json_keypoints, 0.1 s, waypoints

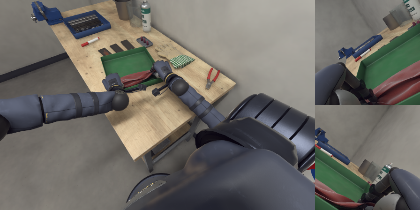R 558 -358 41, 69 -7 -72, 71 -12 69, 0, tips 17 42 125, 23 52 126, 5 50 126, -13 47 122, -28 49 109. L 591 -168 31, 47 -17 -86, -85 15 -50, 0, tips 15 -39 124, 22 -51 126, 3 -46 124, -12 -47 122, -28 -88 110. Camera 107 -44 527, 45 -34 -82, -61 -80 0
{"right": {"points": [474.6, -349.6, 127.1, 550.5, -356.9, 33.8, 564.7, -359.4, 47.7], "thumb": [16.5, 42.0, 124.7], "index": [22.9, 52.1, 126.2], "middle": [5.4, 49.7, 125.6], "ring": [-12.7, 46.7, 121.7], "little": [-28.0, 49.0, 109.2]}, "left": {"points": [534.7, -147.0, 135.1, 582.9, -166.2, 26.5, 600.0, -169.2, 36.4], "thumb": [15.3, -39.2, 124.5], "index": [22.0, -50.8, 125.8], "middle": [2.8, -45.9, 123.9], "ring": [-12.2, -47.1, 121.9], "little": [-28.0, -88.1, 109.6]}}

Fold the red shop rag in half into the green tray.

{"right": {"points": [476.8, -351.6, 132.1, 548.4, -357.0, 35.5, 563.2, -359.5, 48.6], "thumb": [15.5, 41.0, 121.7], "index": [21.9, 58.1, 125.2], "middle": [4.4, 61.7, 125.6], "ring": [-13.7, 63.7, 122.7], "little": [-30.0, 64.0, 111.2]}, "left": {"points": [537.5, -147.2, 138.9, 581.5, -165.6, 28.3, 599.0, -168.7, 37.6], "thumb": [16.3, -41.2, 121.5], "index": [21.0, -55.8, 125.8], "middle": [2.8, -60.9, 125.9], "ring": [-13.2, -61.1, 123.9], "little": [-28.0, -82.1, 110.6]}}
